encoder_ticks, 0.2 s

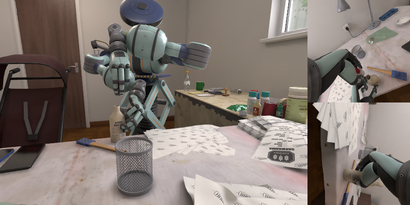R joints 83 -18 -112 75 -164 66 -143, 552 255 52, 79 -26 -56, 34 94 5, 22, tips 15 28 124, 24 64 125, 6 66 125, -10 43 56. L joints 81 43 -70 109 50 -116 100, 563 254 185, -1 0 -100, -65 -76 0, 19, tips 15 -30 124, 23 -63 125, 6 -64 125, -10 -44 55. Torso joints 286. Camera 1001 667 260, -83 -51 -20, -52 85 -1
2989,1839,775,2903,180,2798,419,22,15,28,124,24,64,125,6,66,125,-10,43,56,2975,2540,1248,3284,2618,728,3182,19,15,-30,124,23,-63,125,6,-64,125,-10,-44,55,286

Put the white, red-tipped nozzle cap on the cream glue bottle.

2989,1839,775,2902,180,2797,420,7,21,56,114,22,49,121,6,54,120,-10,43,56,2974,2540,1248,3283,2617,728,3181,4,15,-44,120,22,-57,123,6,-56,122,-10,-44,55,286
